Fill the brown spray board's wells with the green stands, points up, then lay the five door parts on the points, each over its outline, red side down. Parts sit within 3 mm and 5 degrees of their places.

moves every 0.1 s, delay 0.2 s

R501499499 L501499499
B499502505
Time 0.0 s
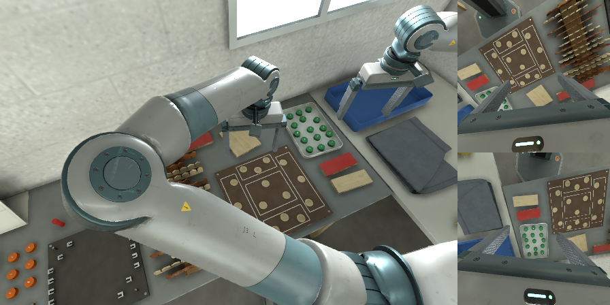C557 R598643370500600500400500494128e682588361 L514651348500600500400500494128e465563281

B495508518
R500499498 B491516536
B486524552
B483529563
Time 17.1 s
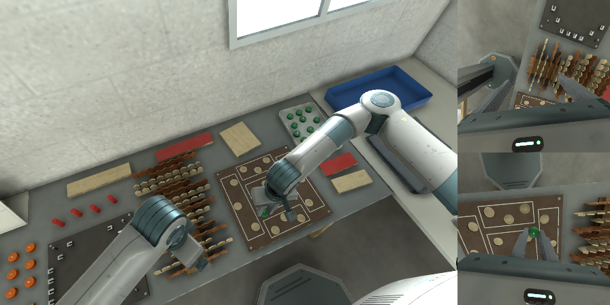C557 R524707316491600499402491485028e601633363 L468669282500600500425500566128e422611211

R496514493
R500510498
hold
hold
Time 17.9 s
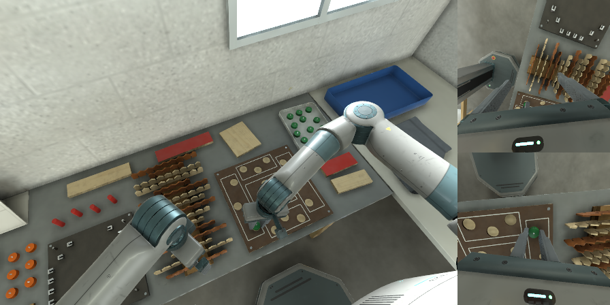C557 R518714309489599498402489485028e594639360 L468668282500600500425500566128e422611211

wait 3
R501502499
R501504499
R501505499
R501505500
R502503500500500498500
R502503500500500495500
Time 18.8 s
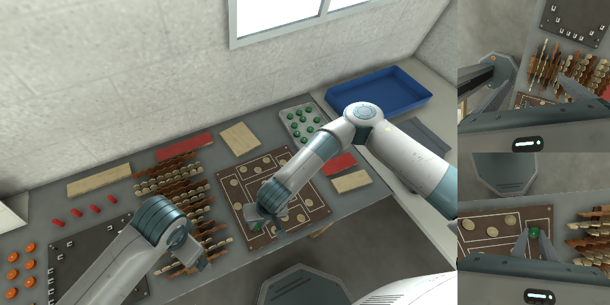C557 R518715309490599498402489485028e594639360 L468668282500600500425500566128e422611211

R501502499501500493500
R501502499502500491500
R501502499
R501501499501500496500
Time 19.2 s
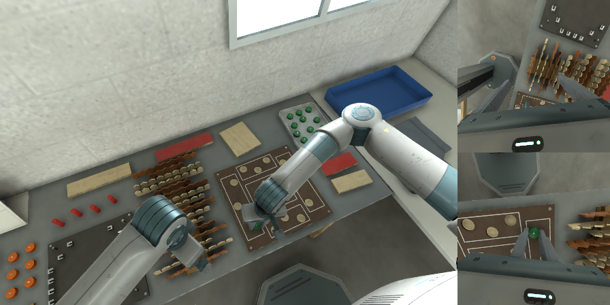C557 R518717309493600498401493485028e592639359 L468668282500600500425500566128e422611211

hold
hold
hold
hold
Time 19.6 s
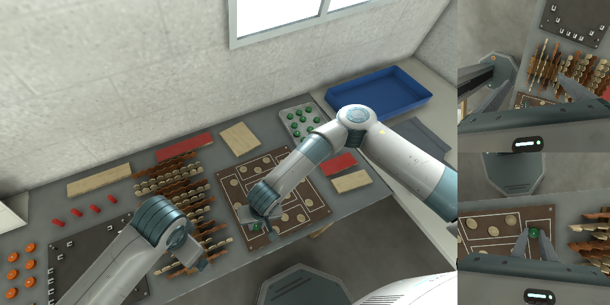C557 R518717309500600500401500485028e588638357 L468668282500600500425500566128e422611211

R501499499
hold
hold
hold
R501499500500500500514
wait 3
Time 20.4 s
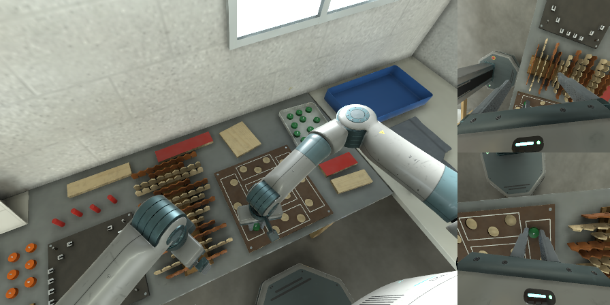C557 R518717309500600500401500485033e588638357 L468668282500600500425500566128e422611211

hold
R501495499
R502491500
R505483505
R510478513500501500500
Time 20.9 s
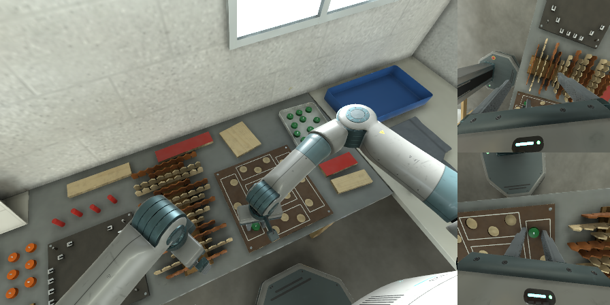C557 R518716309500600500401500485042e588638357 L468668282500600500425500566128e422611211

R520477527500502500500
R530480541500503500500
R538486553500503500500
R542492560500504500500
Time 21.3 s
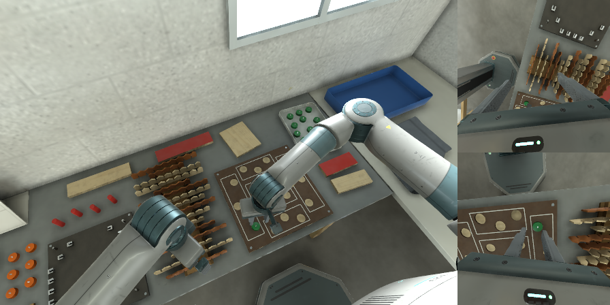C557 R521711314500600500401500486042e591635359 L468669282500600500425500566128e422611211

R544497562500504500500
R545498563500504500500
R545499564500504500500
R545499564500504500500
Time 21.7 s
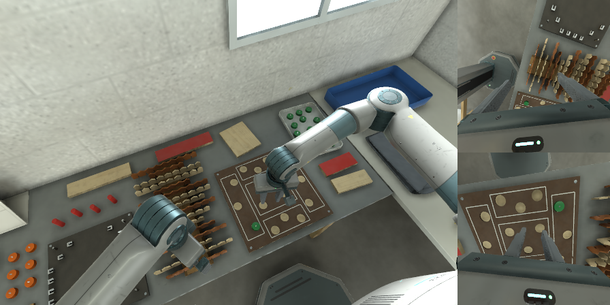C557 R533708333499600500401499490042e609632366 L468668282500600500425500566128e422611211

R545499564500504500500
R545499564500504500500
R545499564501504500500
R545499564501504500500
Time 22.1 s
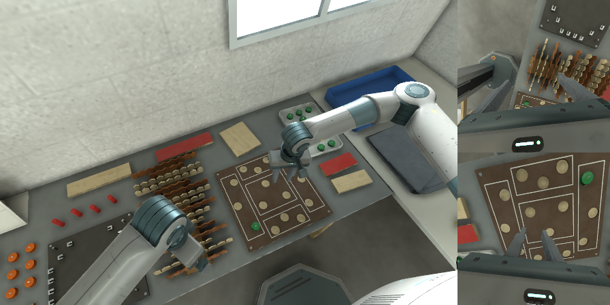C557 R547708353499600499400499494042e628631370 L468668282500600500425500566128e422611211

R545499564501504500500
R545499564500504500500e536495498
R545499564500504500500
R544499564501504500500
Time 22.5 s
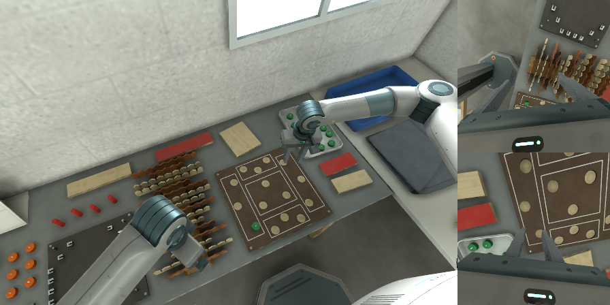C557 R560708373499600500400499498042e643631370 L468668282500600500425500566128e422611211

R542502559501504500500
R538506553501504500500
R529510539
R518512524
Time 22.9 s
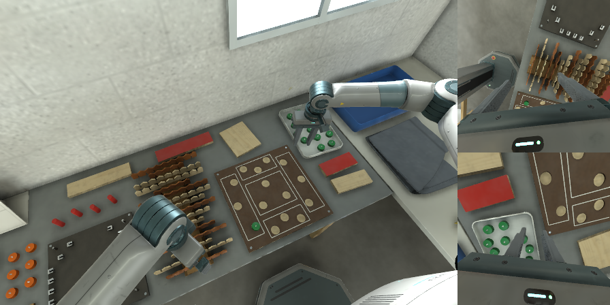C557 R573708392499600499400499503042e654630369 L468668282500600500425500566128e422612211

R509510512501501499500
hold
hold
hold
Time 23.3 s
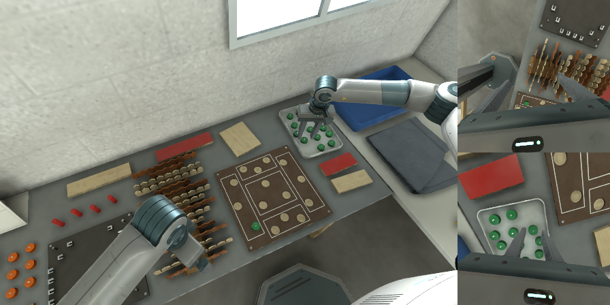C557 R578712401499600500400499505042e657632369 L468668282500600500425500566128e422612211

R501500499
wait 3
R501503499
R502506499
R502511499
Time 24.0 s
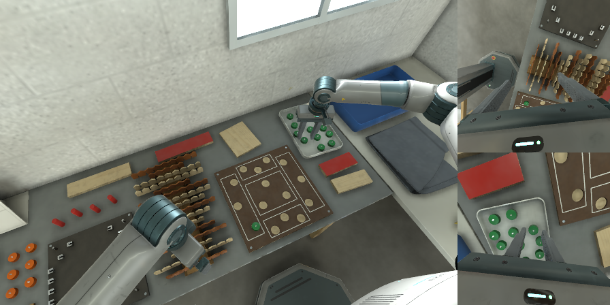C557 R578712401500600500400500505042e656632369 L468668282500600500425500566128e422612211

R501513499
R501512499
R501509499
R501505499
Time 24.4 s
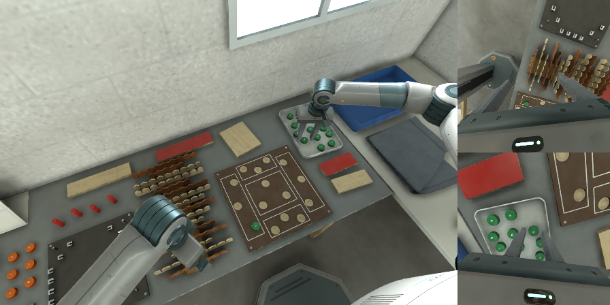C557 R578715401500600500400500505042e656633369 L468668282500600500425500566128e422612211

hold
hold
R501499499500500500476
hold
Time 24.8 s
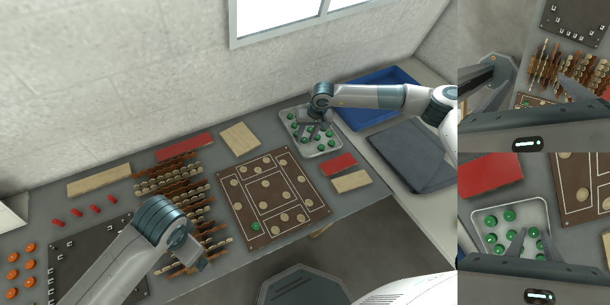C557 R579718401500600500400500505042e656635369 L468668282500600500425500566128e422612211

R501499500
hold
R501498500
R501493499
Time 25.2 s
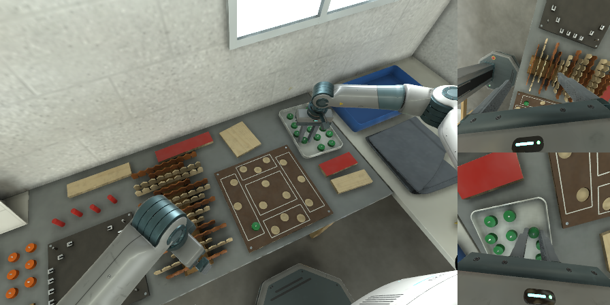C557 R579718401500600500400500505029e656635369 L468668282500600500425500566128e422612211

R500486498
R499479495500500501500
R496474489
R490473474
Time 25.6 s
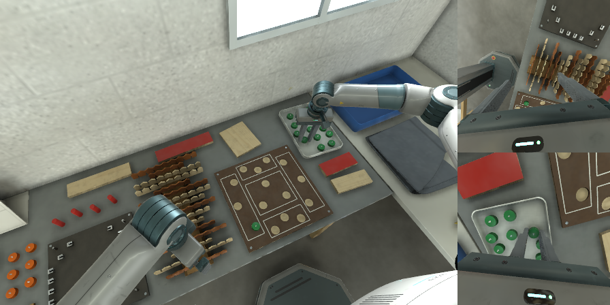C557 R578716401500600500400500505029e656634369 L468668282500600500425500566128e422612211

R482475458500500501500
R475482444500500502500
R471489435e489495502
R469495430499500502500e482498503
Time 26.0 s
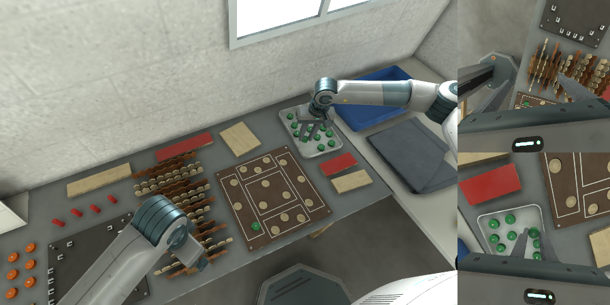C557 R576709395499600500400499505029e657630369 L468668282500600500425500566128e422612211

R468498429499500502500
R468500428499500503500
R468500428
R468499428499500503500
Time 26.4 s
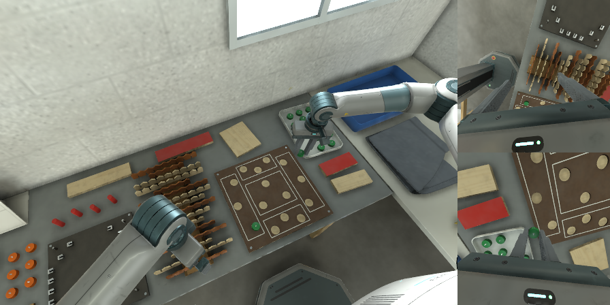C557 R566706375497600501400497505029e653629369 L468668282500600500425500566128e422611211

R468499428
R468499428499500502500
R468499428500500502500
R468499428500500503500e446506497
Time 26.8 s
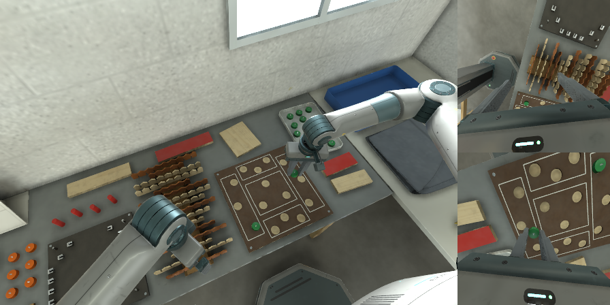C557 R556706353495600500400495505029e643631370 L468669282500600500425500566128e422611211

R469499428e441505494
R469500428500500503500e438505491
R470503430
R473510438499500502500
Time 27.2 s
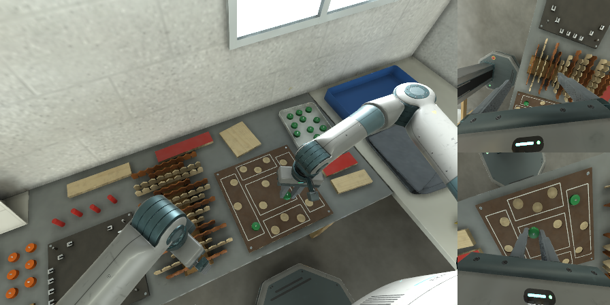C557 R546706330492600501400492505029e626632369 L468668282500600500425500566128e422611211

R478518450499499502500
R486521467
R493520481
R498515492500500502500
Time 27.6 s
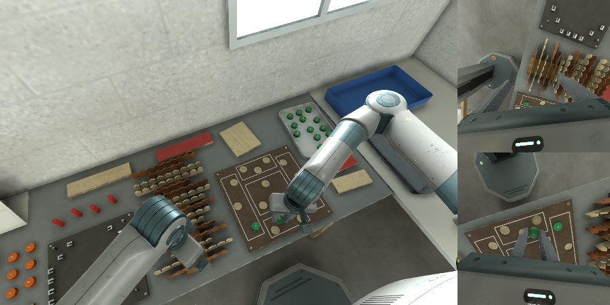C557 R537709311491600501401491505029e608635365 L468669282500600500425500566128e422611211

R500510497
R501506499
hold
hold
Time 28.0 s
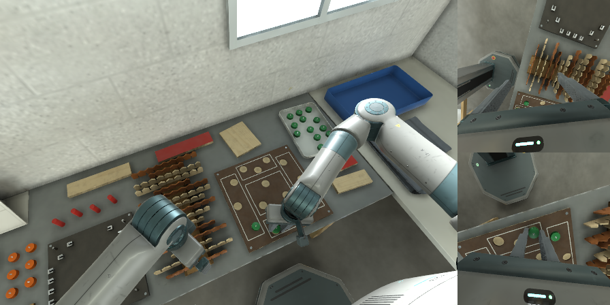C557 R535714306489599500401489505029e604640364 L468668282500600500425500567128e422611211

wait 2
R502500500
R502501500
R501502499
R501503499500500499500
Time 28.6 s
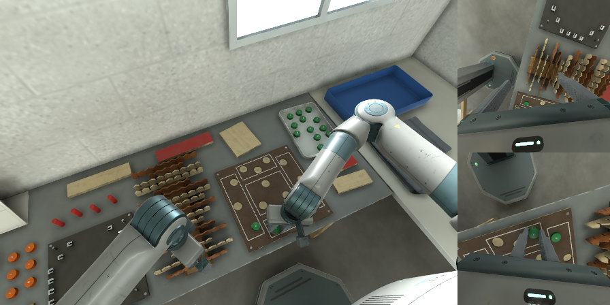C557 R535715306489599500401489505029e604641364 L468668282500600500425500566128e422611211

R501503499500500497500
R502503499500500495500
R502503500500500493500
R501502499500500491500
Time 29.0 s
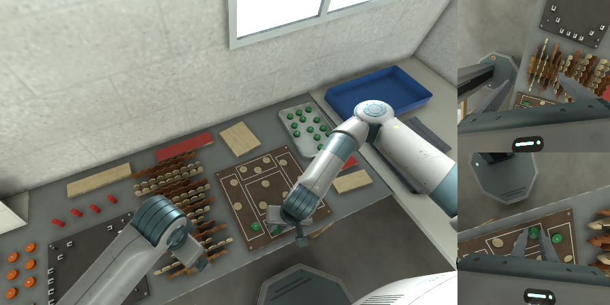C557 R535716306491600500401490505029e604642363 L468668282500600500425500566128e422611211

hold
hold
hold
hold
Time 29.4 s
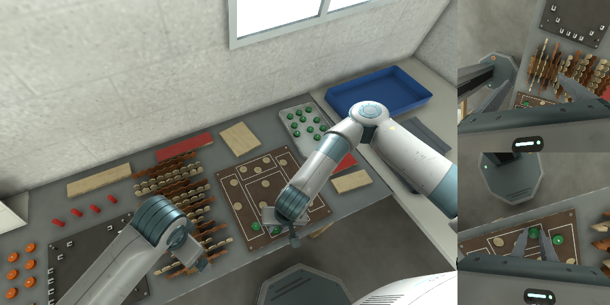C557 R535717306499600500400499505029e599641362 L468669282500600500425500566128e422611211

hold
R501500500500500500513
hold
hold
hold
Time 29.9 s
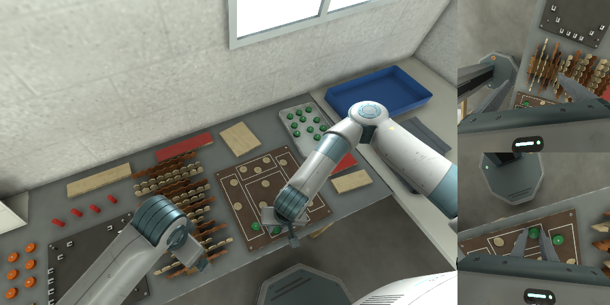C557 R535717306499600500400499505041e599641362 L468668282500600500425500567128e422611211

R502497499
R502492499
R504485502
R507479508500499500500
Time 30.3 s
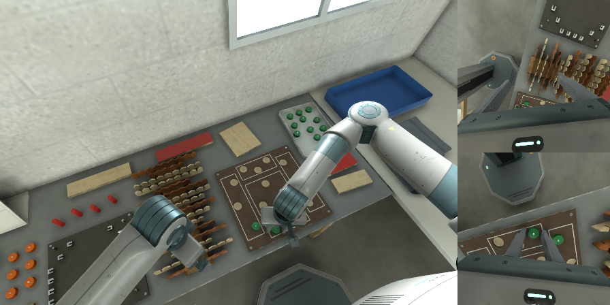C557 R536717306500600500400500505042e599641362 L468668282500600500425500566128e422611211

R515476519500498500503
R525478533500497500500
R534483546500497500500
R540489554499497500500
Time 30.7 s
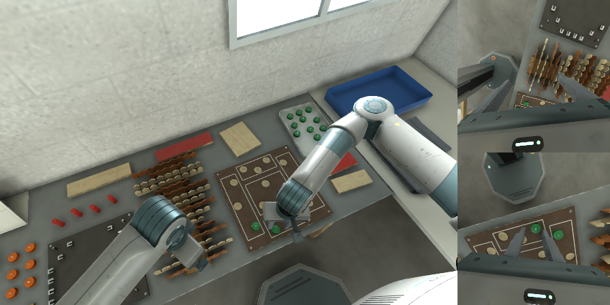C557 R538711309499600500400499504045e601637363 L468669282500600500425500566128e422611211

R543494558500496500500
R544497560500496500500
R544499560500496499500
R544499560500496499500e564492503
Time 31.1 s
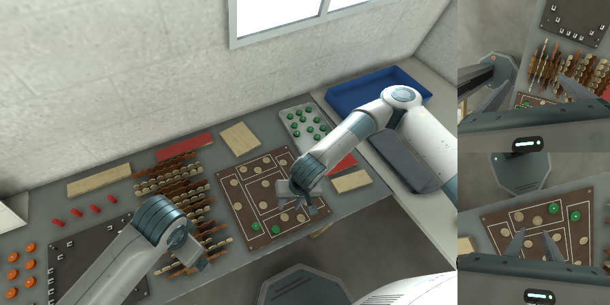C557 R549708326499600500400499500045e619633368 L468668282500600500425500567128e422611211

R545500560500496499500e562491500
R545499560501496500500
R545499560501496500500
R545499560501496500500
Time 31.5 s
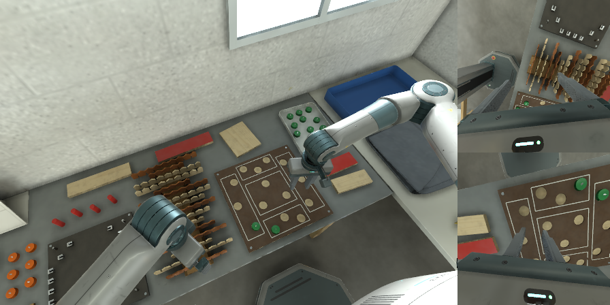C557 R562708345500600499400500495045e640631370 L468668282500600500425500566128e422611211

R544499560500496500500
R544499560500496500500
R544499560500496500500
R545500560501496500500
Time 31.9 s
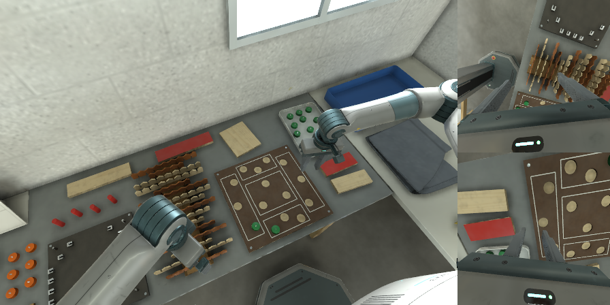C557 R575708363500600499400500491045e658629369 L468668282500600500425500566128e422611211

R543502557501496500500
R539505551501496500500e522498493
R530509540e514501495
R519511526
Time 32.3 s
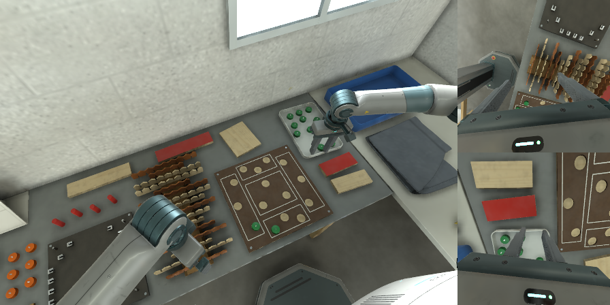C557 R588708382499600499401499487045e670629366 L468668282500600500425500566128e422611211

R510511514
hold
R502503501
hold
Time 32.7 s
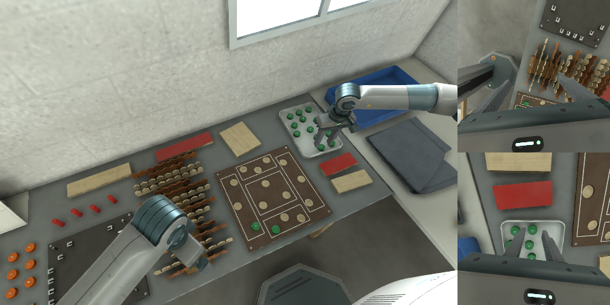C557 R594712391499600499401499485045e674630364 L468668282500600500425500566128e422611211

hold
R501503499500499500500
R502507499
R502511499
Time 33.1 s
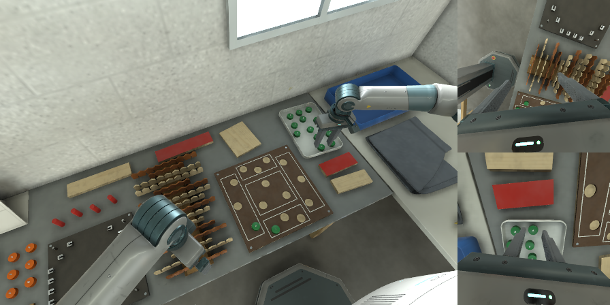C557 R594712391500600500401500485045e674630364 L468668282500600500425500566128e422611211

R501513499
R501512499
R500509499
hold
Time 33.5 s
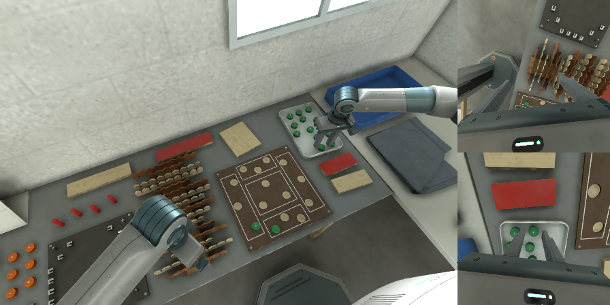C557 R595716391500600499401500484045e674632364 L468668282500600500425500566128e422611211

R501502499
hold
R501500499500500500473
hold
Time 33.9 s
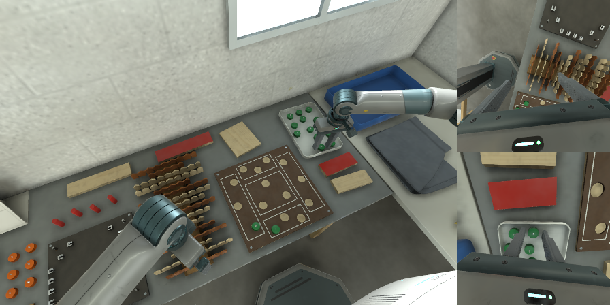C557 R594718391500600500401500484045e674633364 L468668282500600500425500566128e422611211

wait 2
R501498500
R501493500
R500487499
R498480497
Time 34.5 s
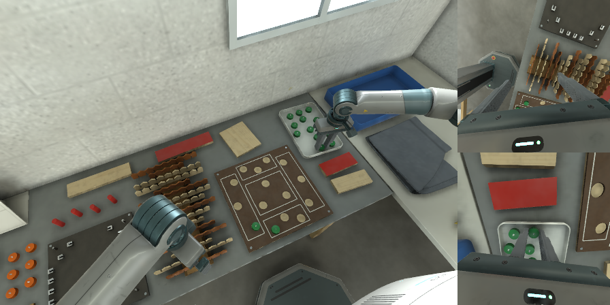C557 R594718391500600500401500484028e674633364 L468668282500600500425500566128e422611211

R492475494
R480473486
R466474476500500501500
R453481467
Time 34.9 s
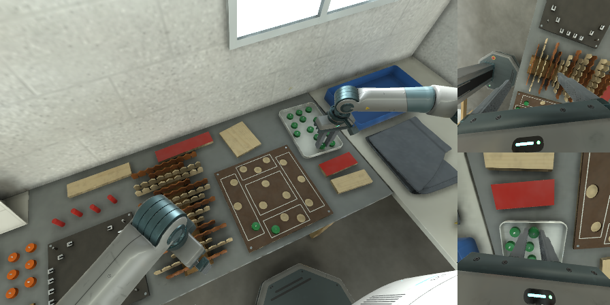C557 R594713391500600500401500484028e674631364 L468668282500600500425500566128e422611211

R444488462500500502500e458495512
R440494459
R439498458499500502500
R438498457499500503500
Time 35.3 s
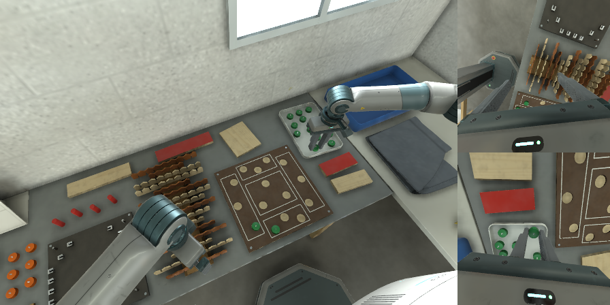C557 R581707382499600500401499484028e665628367 L468668282500600500425500566128e422611211

R438499457
R438499457500500503500
R438500456500500503500
R438499456e439502500
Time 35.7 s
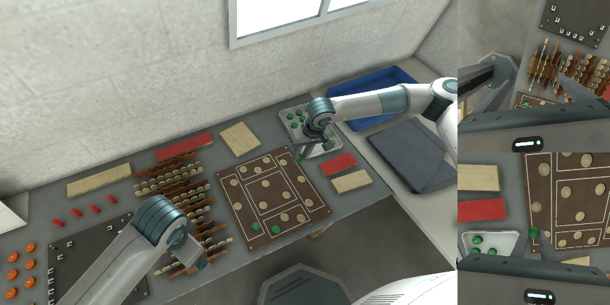C557 R562706369497600499401497484028e649629370 L468668282500600500425500566128e422611211

R438499456499500503500
R438499457
R438499457
R438499457500500503500
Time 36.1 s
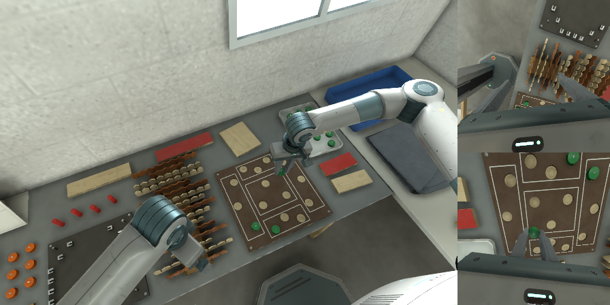C557 R540706354494600499401494484028e625630370 L468669282500600500425500566128e422612211

R438499457
R438500458500500503500
R440503459500500503500
R449511465
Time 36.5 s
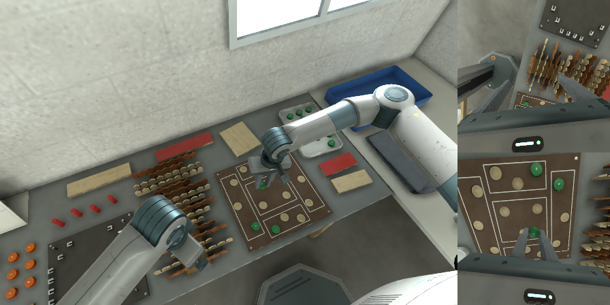C557 R523706343493600499402493484028e610631366 L468668282500600500425500566128e422612211

R460518472
R475521482500500502500
R487519490
R496514496
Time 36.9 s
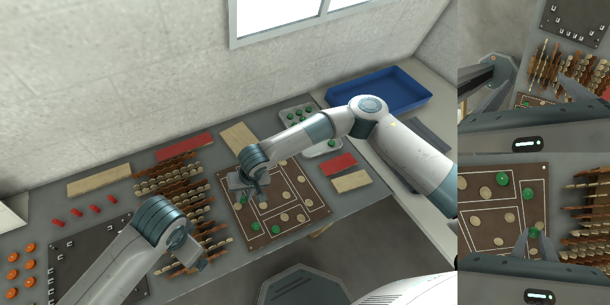C557 R505710330491600499402491484028e590635359 L468669282500600500425500566128e422612211

R500509498
hold
R501502499
hold
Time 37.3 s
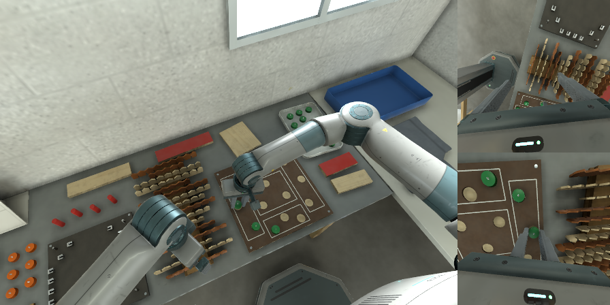C557 R503714329490599498402490484028e590637358 L468668282500600500425500567128e422612211

hold
hold
R502500500
R502501500
R502502500
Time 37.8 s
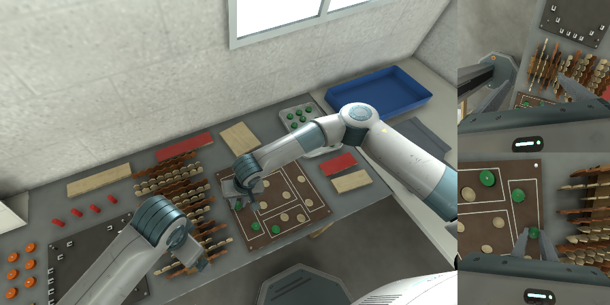C557 R503715329490599498402490484028e589638358 L468668282500600500425500566128e422612211

R501503499
R502503499500500498500
R502502499501500495500
R502502500501500493500
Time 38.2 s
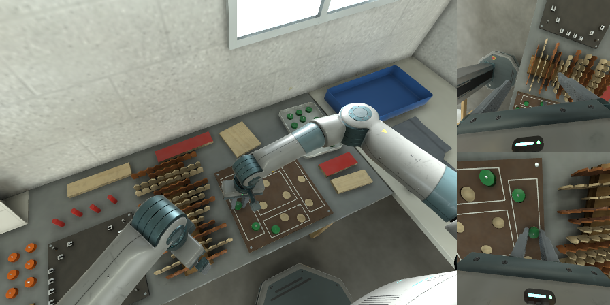C557 R503716329490599498402490484028e590638358 L468668282500600500425500566128e422612211

R501502500502500491500
hold
hold
hold
